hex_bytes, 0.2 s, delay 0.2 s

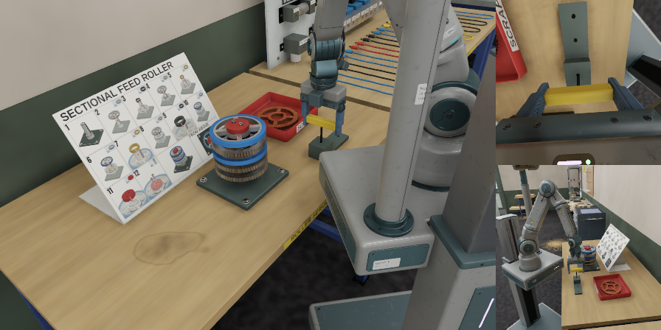R 161 582 953, 1 100 0, 78 -1 -63, 89. Base. Camera 682, -4 59 80, 100 7 0

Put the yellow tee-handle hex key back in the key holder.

800800800800800800000800800800
